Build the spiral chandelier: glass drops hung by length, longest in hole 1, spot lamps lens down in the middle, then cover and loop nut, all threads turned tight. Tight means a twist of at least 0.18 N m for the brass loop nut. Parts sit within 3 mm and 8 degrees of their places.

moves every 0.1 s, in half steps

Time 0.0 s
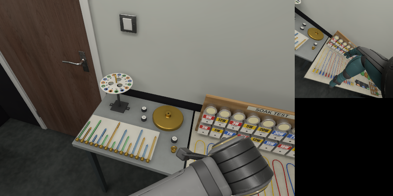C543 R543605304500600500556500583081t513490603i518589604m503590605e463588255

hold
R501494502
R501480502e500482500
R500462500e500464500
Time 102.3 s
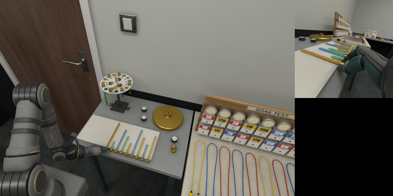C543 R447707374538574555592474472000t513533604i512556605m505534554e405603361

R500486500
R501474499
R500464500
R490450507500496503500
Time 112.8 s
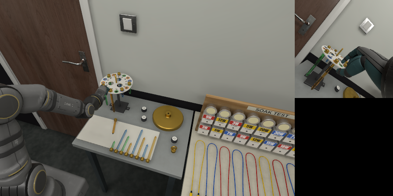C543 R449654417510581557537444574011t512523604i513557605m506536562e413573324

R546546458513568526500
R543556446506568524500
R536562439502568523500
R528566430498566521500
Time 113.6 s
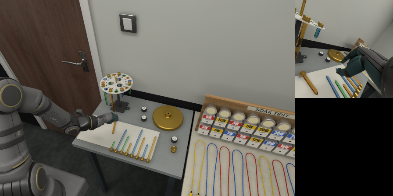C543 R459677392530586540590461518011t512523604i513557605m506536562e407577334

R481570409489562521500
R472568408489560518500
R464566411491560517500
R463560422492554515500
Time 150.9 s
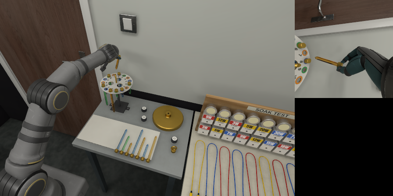C543 R462626464541575552449472581002t514528604i514551605m505534553e430590347

R554516485483458453500
R537524487486466464500
R523526492491476476500
R510520496496486487500
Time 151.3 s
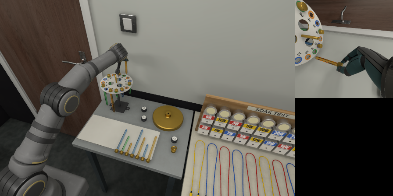C543 R471630462547568556425497567002t514528604i514551605m505534553e435596350

R504512499
hold
R500502500
hold
hold
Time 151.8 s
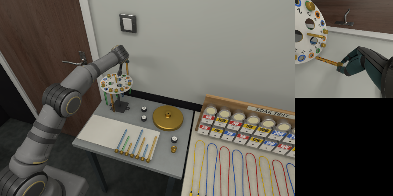C543 R472631462548567557424499564002t514528604i514551605m505534553e436596350

hold
R500504500
R500510500500500503500
R500516500
R500522500
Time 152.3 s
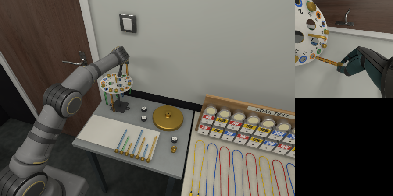C543 R472633462547567557424498564002t514528604i514551605m505534553e436597350

R500530500
R500540500
R501560499
R501580499499500501500
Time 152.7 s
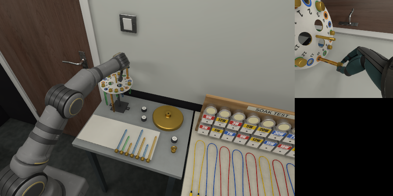C543 R472642462547567557424498565002t514528604i514551605m505534553e437597350

R500588500493500507500
R501584501487500509500
R501564501487498509500
R501540501493500507500
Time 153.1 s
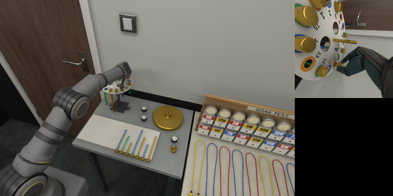C543 R472656462543573553423499564002t514528604i514551605m505534553e440603353

R501520499496500504500
R501508499
hold
hold
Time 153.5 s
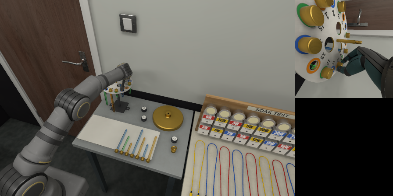C543 R472658462542575552423499564002t514528604i514551605m505534553e440605354

Rt502522491i504478490
Rt500508498i501492498
Rt500499500i501500500
Rt500499500i500501500
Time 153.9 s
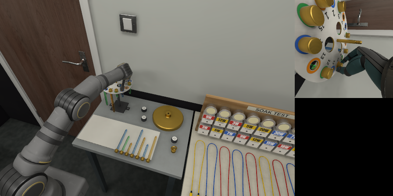C543 R472658462542575552423499564005t514526605i513553606m505534553e440605354

Rt500499500i500501500
Rt500498500i500502500
Rt500497499i500503499
hold
Rt500498500i500501500m500501503
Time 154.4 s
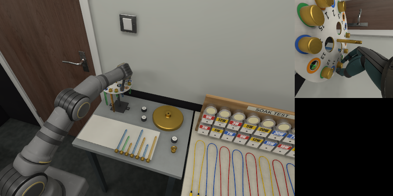C543 R472658462542575552423499564009t514523604i513556605m505534554e440605354

Rm501501504
Rt499499501m501501505
Rt499500500m500501504
Rm500501503
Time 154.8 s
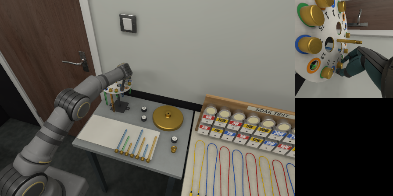C543 R472658462542575552423499564011t513522604i513556605m505535559e440605354

Rm500500502
Rm500500502
Rm500501501
R500498500m500501501
R500486500m500501501
R500472500500502500500
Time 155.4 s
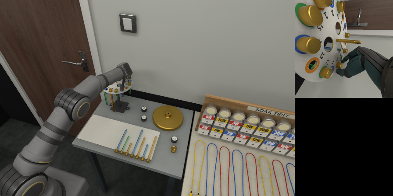C543 R472657462542575552424499564011t513522604i513556605m505536561e440605354

R500456497503514503500m500501501
R500446492503528506500
R502442479505540509500
R508444465508546509500
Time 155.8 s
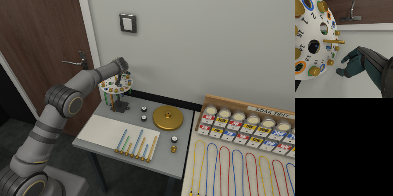C543 R472648460548575545436495577012t513522604i513556605m505536562e436598351

R512454445511556512500
R517464427514562512500
R516482414516568515500
R518498407516568515500
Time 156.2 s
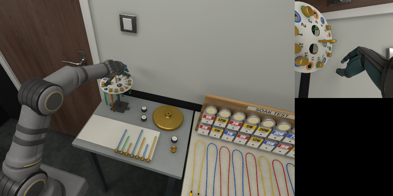C543 R475642447557576532470483594012t513522604i513556605m505537562e428585342

R514516403518566516500
R512528401518566516500e472464452
R507542398519564515500e482474457
R504552398519564515500e484480468
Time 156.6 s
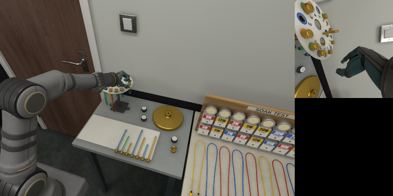C543 R477646431559578519506472596012t513522604i513556605m505537562e423578333

R497558399519562515500
R491560402522562515500
R487566403522560515500
R483568404522558515500
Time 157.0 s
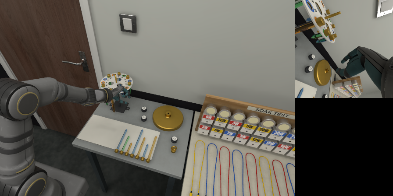C543 R475658410556583508548460578012t513522604i513556605m505537562e420576329

R478572406522558515500
R474574407523558516500
R468576407523556516500
R465574409526556517500
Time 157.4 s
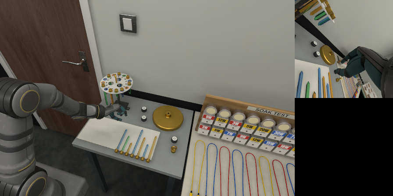C543 R470671393549587502575457550012t513522604i513556605m505537562e419577332

R463574409526554517500
R462574412529556517500
R461574414530554518500
R461572419535554520500
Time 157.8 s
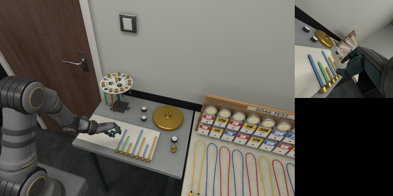C543 R463684377540591504590459514012t513522604i513556605m505537562e419580337

R465568429537554520500
R471562442540554520500
R483546461535544517500
R491530478526530511500
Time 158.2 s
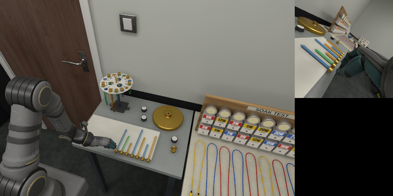C543 R458694368533593514593471478012t513522604i513556605m505537562e420583343

R498516491515516508500
R500508497508508503500
hold
R501500501
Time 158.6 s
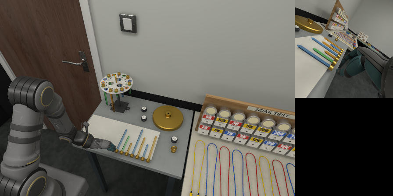C543 R457696367532593518592474471012t513522604i513556605m505537562e421584344

hold
R501500501
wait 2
R507508502517494495500
R514520503536490489500
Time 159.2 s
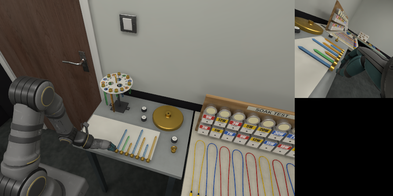C543 R458697368533592523592474472012t513522604i513556605m505537562e421585344

R518532505552484485500e516554553
R517542506556482484500e523580569
R512544508546486488500
R507542507531490493500
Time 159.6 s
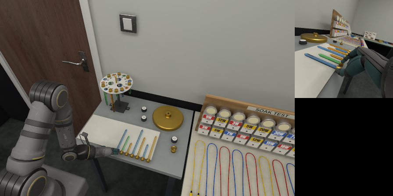C543 R461703370537577552592474472012t513522604i513556605m505537562e424596355

R504532507
R500524506507498499500
hold
Ri499501500
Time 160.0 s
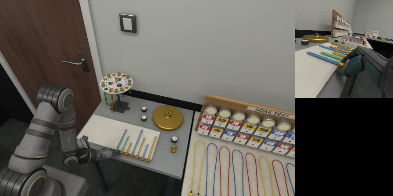C543 R461707371537574556593474472011t514523604i513556605m505537562e425604359

hold
R501502501
Rt498498501
Rt498500501i500497500
Rt499503501i501495500
Rt499504500i501494500
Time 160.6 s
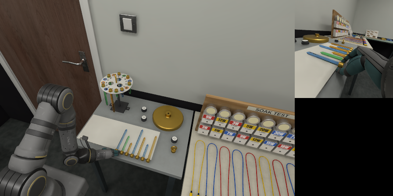C543 R461707371537574556593474472008t514525605i513555606m505537562e425604359

Rt499505500i501494500
Rt499505498i500494498
Rt500516494i502483493m500500498
Rt502526488i505474487m500500497
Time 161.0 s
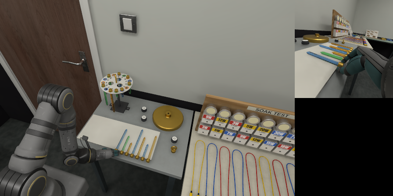C543 R461707371537574556593474472005t514527604i513552605m505537562e425604359

Rt502526488
Rt500518493i503483493m500500497
Rt499512496i502488496
Rm500500497
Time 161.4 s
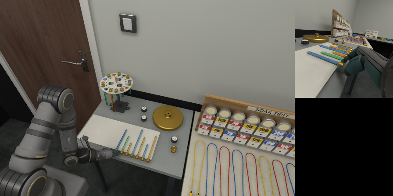C543 R461707371537574556593474472004t514528604i513552605m505537558e425604359

hold
Rm500500497
hold
Rm499497498
hold
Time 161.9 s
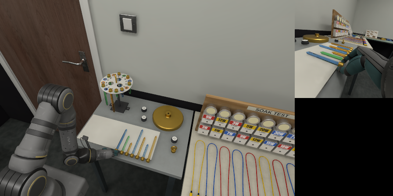C543 R461707371537574556593474472004t514528604i513552605m505536555e425604359

hold
hold
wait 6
R500494500
R500486500
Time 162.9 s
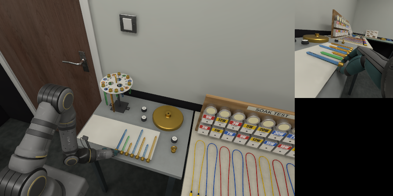C543 R461707371537574556593474472003t514528604i513552605m505534554e425604359

R500474500
R500466503500498500500
R489454515500492500500
R478448532500484503500
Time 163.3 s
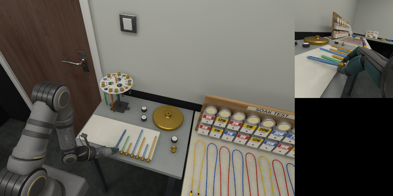C543 R460701372536574556593474474003t513528604i513552605m505534554e424598356

R464452550501476504500
R452460563500470506500
R438466574498462507500
R423468585497456508500
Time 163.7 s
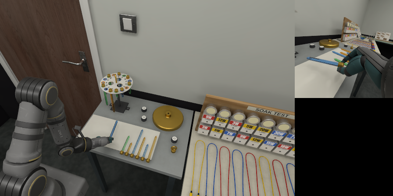C543 R452694382524575561597477490003t513528604i513552605m505534554e420588349

R413468589495450507500
R412470590496450504500
R409470587494448503500
R410470586494448503500
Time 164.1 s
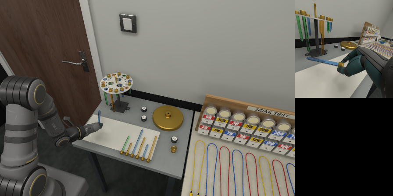C543 R435689398502578563596480521003t513528604i513552605m505534554e415583343

R408466583493448501500
R409462581492448497500
R411458580492446494500
R415454579492446491500
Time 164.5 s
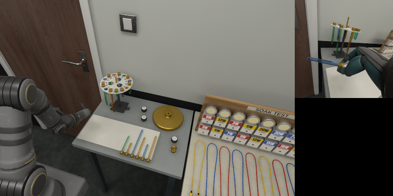C543 R418682412484581556584481551003t513528604i513552605m505534554e413580339

R422448580493444487500
R429444579492444483500
R442436578494446479500
R453430576494446476500
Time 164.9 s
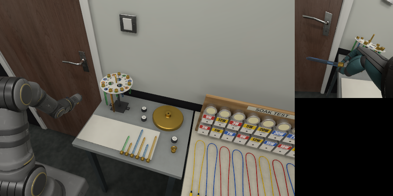C543 R404673426475586545559477577003t513528604i513552605m505534554e411578336

R470422574495448472500
R486418573497450467500
R503414568499452463500
R519412564500454459500
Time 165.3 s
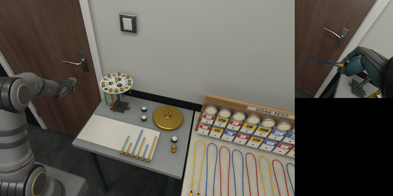C543 R400659439480592535527471592003t512528604i513552605m505534554e411578335

R533412556500458456500
R546412550502462455500
R556414543502464452500
R564414536503468451500
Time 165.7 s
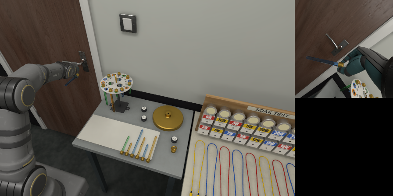C543 R408644449499595532494468594003t513528604i513552605m505534554e414578336

R570418531503470451500
R573420525502472449500
R574424521502476446500
R573426517502478443500
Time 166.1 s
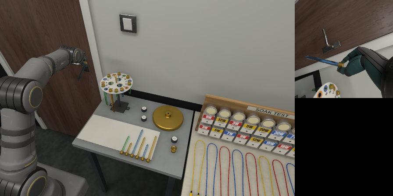C543 R421629454523591536468473591003t513528604i513552605m505534554e418579337

R572432513501480442500
R569438510499480441500
R562454511501482439500
R553472513501484442500
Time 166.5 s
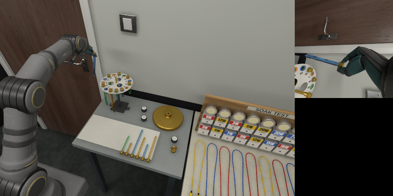C543 R434617456549577540449488585003t513528604i513552605m505534554e419580338

R535500511500488453500
R519522509500492470500
R507528505501496486500
R504518502
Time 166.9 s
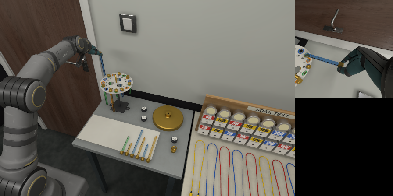C543 R439619458563564544443500582003t513528604i513552605m505534554e418581339

R500508500
hold
hold
hold
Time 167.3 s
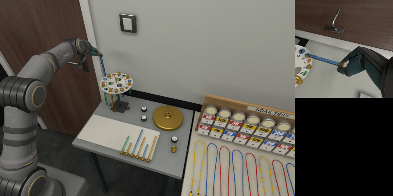C543 R439620458563564544443500582003t513528604i513552605m505534554e418581339

hold
R501506499503500506500
R503514500505500509500
R504522499
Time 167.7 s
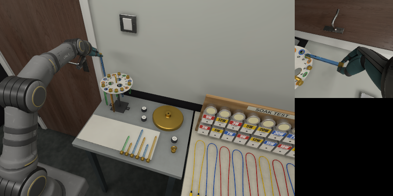C543 R439621458562565545443498582003t513528604i513552605m505534554e419581339

R503526500504500504500
R501532499
R501540499
R501548499
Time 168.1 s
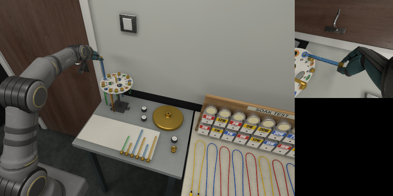C543 R439627458560565546443495582003t513528604i513552605m505534554e419581339

R501556499
R500570500
R500584500
R500594500
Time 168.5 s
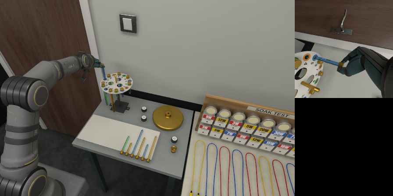C543 R439639458560565546443495582003t513528604i513552605m505534554e418583342

R501592499
R501582499
R501566499
R501548499
